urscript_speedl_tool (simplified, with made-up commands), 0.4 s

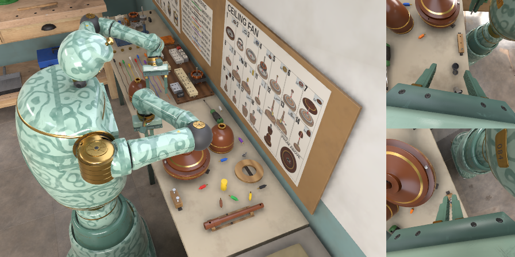R -183 978 952, 0 100 1, -98 0 -19, 8. L -167 926 1199, 5 86 -50, -99 0 -11, 66. Base. Camera 1103, 0 70 72, 100 1 0

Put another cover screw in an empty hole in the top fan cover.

right: speedl(in_tool([0.198, -0.186, -0.002, 0.00, -0.01, -0.97]), a=5)
right: rq_move(255)
left: speedl(in_tool([0.000, 0.000, 0.000, 0.00, 0.00, 0.00]), a=5)
left: rq_move(101)
set_base([0.000, 0.000, 0.000])
